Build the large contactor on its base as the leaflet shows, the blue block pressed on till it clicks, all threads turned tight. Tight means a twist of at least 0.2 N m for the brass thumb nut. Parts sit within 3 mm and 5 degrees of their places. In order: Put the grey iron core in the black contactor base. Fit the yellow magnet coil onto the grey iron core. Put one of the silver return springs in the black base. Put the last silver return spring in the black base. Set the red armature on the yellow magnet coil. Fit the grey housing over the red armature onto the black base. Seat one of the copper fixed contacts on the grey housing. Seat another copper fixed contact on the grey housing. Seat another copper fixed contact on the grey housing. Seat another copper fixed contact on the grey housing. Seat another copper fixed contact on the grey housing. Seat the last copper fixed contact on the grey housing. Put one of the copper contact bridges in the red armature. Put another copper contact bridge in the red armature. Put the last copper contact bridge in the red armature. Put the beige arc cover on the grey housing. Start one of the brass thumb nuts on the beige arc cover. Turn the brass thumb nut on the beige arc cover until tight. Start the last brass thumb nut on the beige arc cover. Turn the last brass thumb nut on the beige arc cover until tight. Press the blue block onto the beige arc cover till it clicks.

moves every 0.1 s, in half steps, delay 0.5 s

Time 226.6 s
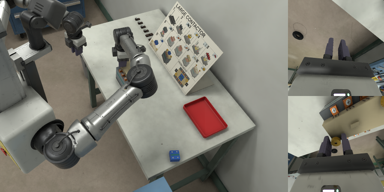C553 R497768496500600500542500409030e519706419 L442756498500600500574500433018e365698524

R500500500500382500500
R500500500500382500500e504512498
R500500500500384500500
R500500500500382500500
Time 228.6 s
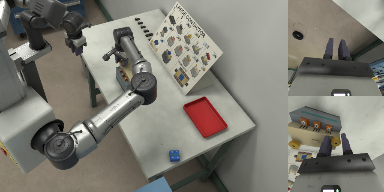C553 R497768496500600500419500558023e522716418 L442756498500600500574500433018e365698524

R500500500500594500500e498490501
R500500500500616500500
R500500500500618500500
R500500500500620500500e500494500
R500500500500620500500
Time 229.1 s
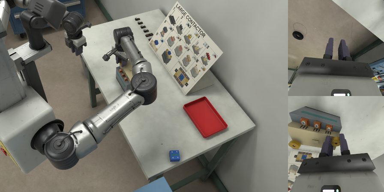C553 R497768496500600500425500567022e522716418 L442756498500600500574500433018e365698524

R500500500500620500500e498488501
R500500500500618500500
R500500500500618500500e496486502
R500500500500620500500
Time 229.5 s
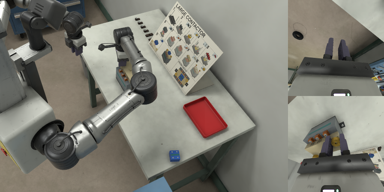C553 R497768496500600500499500600022e521715418 L442756498500600500574500433018e365699524

R500500500500620500500
R500500500500618500500e496488502
R500500500500618500500
R500500500500618500500e495484502
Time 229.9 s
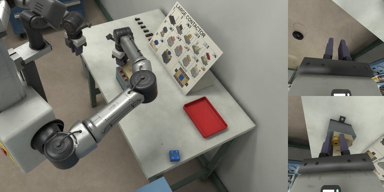C553 R497768496500600501574500567022e521713418 L442756498500600500574500433018e365698524

R500500500500620500500
R500500500500620500500e496484500
R500500500500618500500
R500500500500618500500e496486500
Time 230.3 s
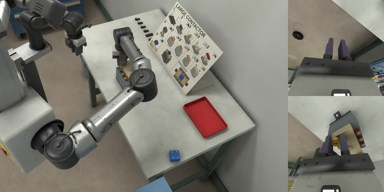C553 R497768496500600500599500489022e520710418 L442756498500600500574500433018e365699524

R500500500500620500500
R500500500500620500500e494482501
R500500500502618499500
R500500500502618499500e492480501
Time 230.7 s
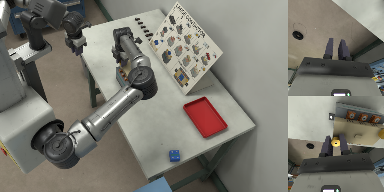C553 R497768496500600500558500419022e519708419 L442756498500600500574500433018e365698524

R500500500500618500500
R500500500500612500510e490480502
R500500500500574500509
hold
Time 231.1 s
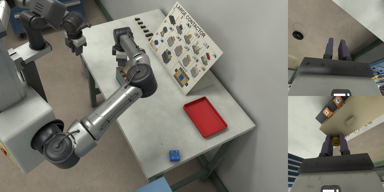C553 R497768496500600500477500403022e518704419 L442756498500600500574500433018e365698524

hold
hold
hold
hold
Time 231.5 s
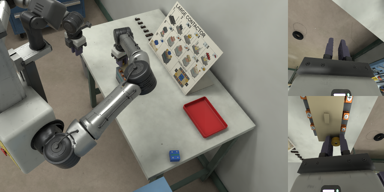C553 R497768496500600500419500441022e516701420 L442756498500600500574500433018e365698524

hold
R500500500500458500500
R500500500500414500500
R500502500500390500500e508518499
R500500500500388500500
R498500501500390500500e505512498
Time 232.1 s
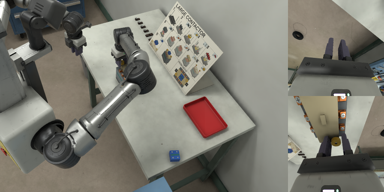C553 R497768496500600500418500443031e516701420 L442756498500600500574500433018e365699524

R500500500500390500500
R500500500500390500500
R500502500500396500481e505512498
R500500500500434500500
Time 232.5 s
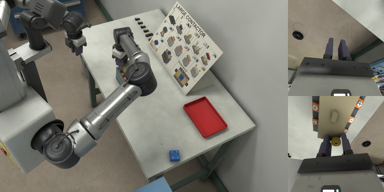C553 R497768496500600500463500407031e518704419 L442756498500600500574500433018e365698524

R500500500500472500500
hold
hold
hold
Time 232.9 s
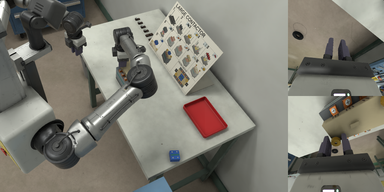C553 R497768496500600500539500408031e519707419 L442756498500600500574500433018e365698524

hold
hold
R500500500500544500500
R500500500500580500500
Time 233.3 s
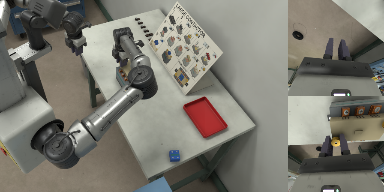C553 R497768496500600500557500418022e519707419 L442756498500600500574500433018e365698524

R500500500500566500500
hold
hold
hold
R500500500500504500510
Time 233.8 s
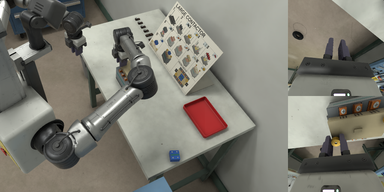C553 R497768496500600500533500406022e519707419 L442756498500600500574500433018e365698524

R500500500500504500508
hold
hold
hold
hold
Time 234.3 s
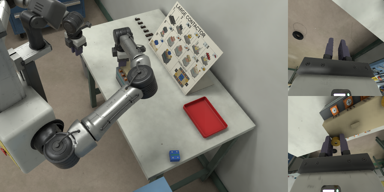C553 R497768496500600500523500403023e519707419 L442756498500600500574500433018e365698524

hold
hold
R500482500e497482497
R503464497500498500523
R515452476500490500500
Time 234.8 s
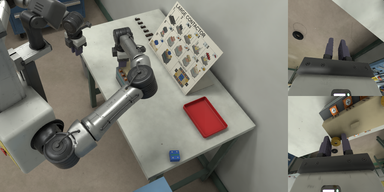C553 R497768496500600500521500402031e519707419 L442756498500600500574500433018e365698524

R532456449500480500500
R551474418500470500500
R562496398500462500500e569490404
R569510389498458501500e569496393
R568512387498458501500e562502389
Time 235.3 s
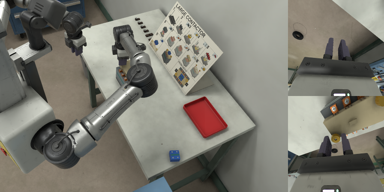C553 R498762494500600500524500403035e520703417 L442756499500600500574500433018e365699524

R566514388498458501500e556510385
R566520388500458500500e547514385
R567526389500458500500
R567532389498458501500
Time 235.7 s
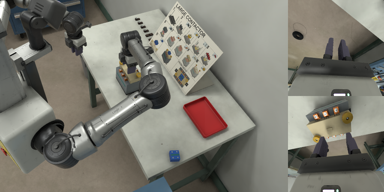C553 R510759475500600501547501412054e533700398 L442756498500600500574500433018e365699524

R566534392497458499500
R566534392497460499500e516526383
R564534393500460500500e507524388
R566536392500460500500
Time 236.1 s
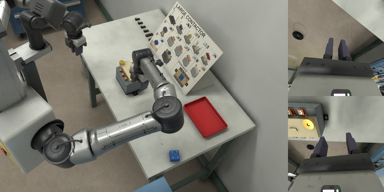C553 R523763453500600501571501429054e543703374 L442756498500600500574500433018e365699524

R564536393500460500500
R564534393497460499500
R564534393497458499500
R564534393500458500500e474526402
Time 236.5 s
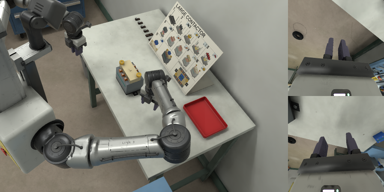C553 R536770430500600501588500453054e547708350 L442756498500600500574500433018e365698524

R561532396500462500500e471524410
R558530404499464498500e471520425
R545532428499472498500
R531530451500480500500
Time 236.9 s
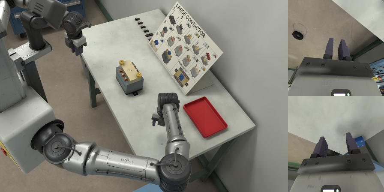C553 R550777408500600500598500481054e544716328 L442756498500600500574500433018e365699524

R517524475
R507516490
R501510497
R500504500
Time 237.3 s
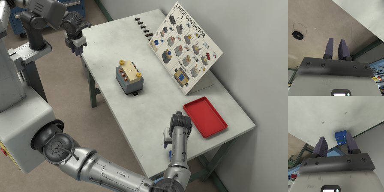C553 R561784389500600501600500505054e538720312 L442756498500600500574500433018e365699524

hold
R500498500500498500500
hold
hold
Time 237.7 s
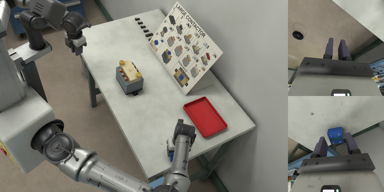C553 R563788385500600501600500510054e538721310 L442756498500600500574500433018e365698524

R500512500
R498522501
R498528501
R500526500
R500520500
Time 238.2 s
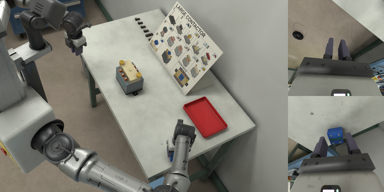C553 R563787385500600500599500510054e538721310 L442756498500600500574500433018e365698524

R500512500
hold
hold
R500500500500500500478
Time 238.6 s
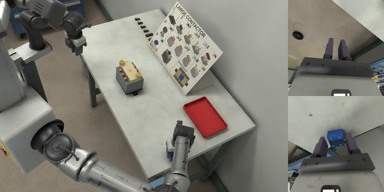C553 R563792385500600500599500510054e538722311 L442756498500600500574500433018e365698524

hold
hold
hold
hold
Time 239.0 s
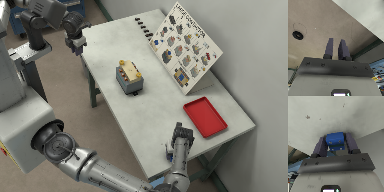C553 R563794385500600500599500510054e538723311 L442756498500600500574500433018e365698524

hold
hold
hold
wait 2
R498484505500502500500
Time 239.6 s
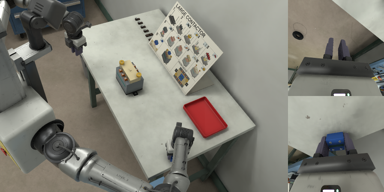C553 R563794385500600500599500510041e538723311 L442756498500600500574500433018e365698524

R493466514500506500500
R480454539500514500500
R466454566500520500500
R453454591500528500500e527472571
R445456603500534500500e528464584
R442458607500536500500
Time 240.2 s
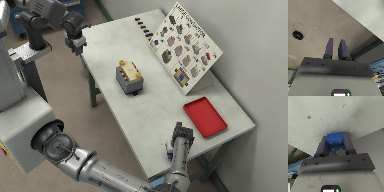C553 R562791387500600501600500509041e538722312 L442756498500600500574500433018e365698524

R442460607500534500500
R442458607500534500500
R442458607500536500500e509466605
R442458607501536502500e502464608
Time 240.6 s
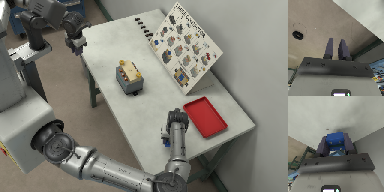C553 R554782403500600500599500490041e543717324 L442756498500600500574500433018e365699524

R443458608501536502500
R443458608500536500500
R442460607500536500500
R442460607502536499500e474470608
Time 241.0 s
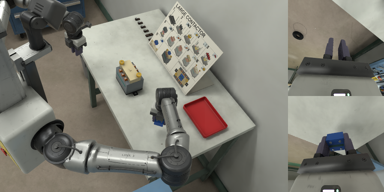C553 R542773425501600500594499465041e547711345 L442756498500600500574500433018e365699524

R442464607502536499500e466472607
R443472608502536499500e459478610
R441484609500536500500e453488611
R442496607500534500500e450498603
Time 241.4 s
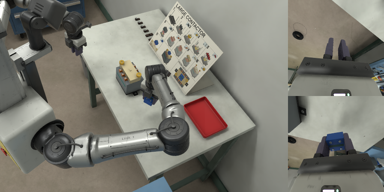C553 R530764447500600499582500442041e545705368 L442756498500600500574500433018e365699524

R447506598502532499500e448506595
R459514575502524499500e458514573
R474520549500516500500e471514548
R487520525501510502500
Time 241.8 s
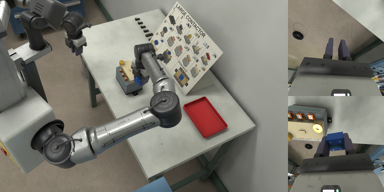C553 R518759470500600500564500423041e537700391 L442756498500600500574500433018e366698524

R496516511
R501508502
hold
hold
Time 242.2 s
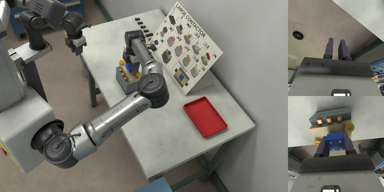C553 R509761486500600500549499413041e528702407 L442755498500600500574500433018e365698524

R500500500
R500502500
R500506500
R500512500
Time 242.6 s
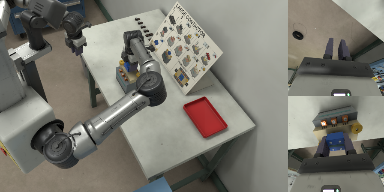C553 R509763487500600500547500412041e527704409 L442756498500600500574500433018e365698524

R500514500
R500512500499500498500
hold
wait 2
R502504499
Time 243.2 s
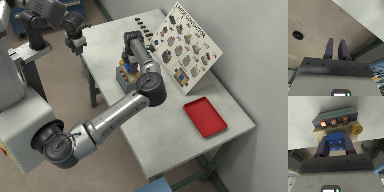C553 R509765487500600500547500412041e527705409 L442756498500600500574500433018e365698524

hold
hold
R501504497
hold
hold
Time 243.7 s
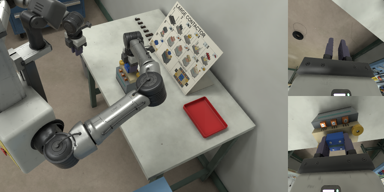C553 R509765487500600500547500412041e527705409 L442756498500600500574500433018e365698524

hold
R502506499
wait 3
R503504497
hold
R502504499
hold
R501498502500500500500
R498498501
hold
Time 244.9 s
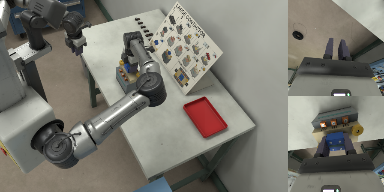C553 R509765487500600500547500412041e528705409 L442756498500600500574500433018e365698524

R499500498
hold
R501500497
R502500499
hold
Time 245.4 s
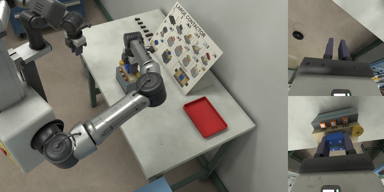C553 R509766487500600500547500412041e527705409 L442756498500600500574500433018e365698524

R500502500
hold
hold
hold
R500506500
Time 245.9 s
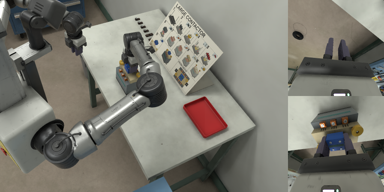C553 R509766487500600500547500412041e528705409 L442756498500600500574500433018e365698524

R500510500
R500514500
R500518500
R500520500
R500522500
R500522500
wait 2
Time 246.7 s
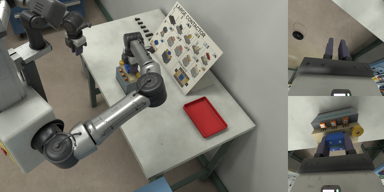C553 R509766487500600500547500412041e528705409 L443756498500600500574500433018e365698524

hold
R500514500
R500508500
R500502500
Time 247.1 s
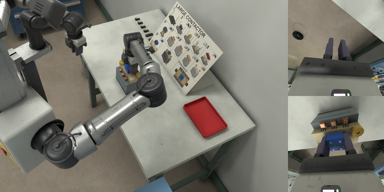C553 R509766487500600500547500412041e528706409 L443756498500600500574500433018e365698524

R500496500
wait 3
R500498500
R500500500500500500510
R500502500500500500505
hold
hold
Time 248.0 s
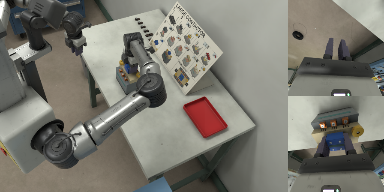C553 R509766487500600500547500412041e528706409 L442755498500600500574500433018e365698524

hold
R500500500
hold
hold
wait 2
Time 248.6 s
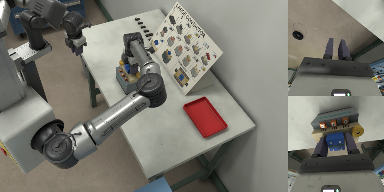C553 R509766487500600500547500412048e528706409 L442756498500600500574500433018e365698524

R500482500e496482500
R502460499
R505432491
R514422476
R531436442
R550466410e546474412
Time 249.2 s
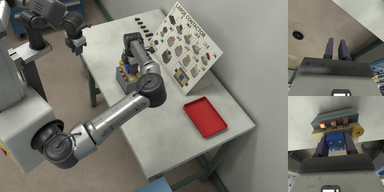C553 R509765487500600500547500412046e527705409 L442756498500600500574500433018e365698524

R560486388e553484389
R564492382e550492381
R563496380e544500378
R564496382e537504376
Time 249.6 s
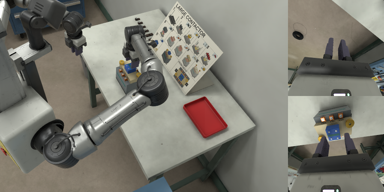C553 R513751479500600500547500412046e530697402 L442755499500600500574500433018e365698524

R565496379e529510373
R565496379e520514377
R562498383e512518379
R558496393498500501500e504518391
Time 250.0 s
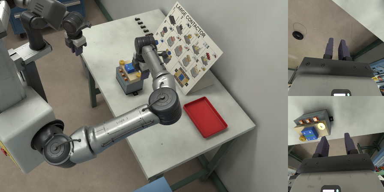C553 R524749458500600501547500412046e540695378 L442756498500600500574500433018e365699524

R547496414
R535498436
R522500460
R513500479
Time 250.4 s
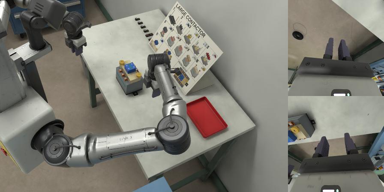C553 R537748434500600501547500412046e544698353 L442756498500600500574500433018e365699524

R505500491
hold
hold
hold
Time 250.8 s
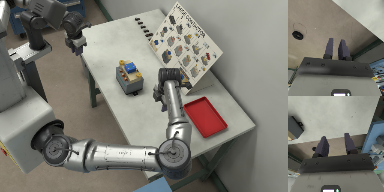C553 R545747420500600500547500412046e544701338 L442756498500600500574500433018e365699524

hold
hold
hold
hold
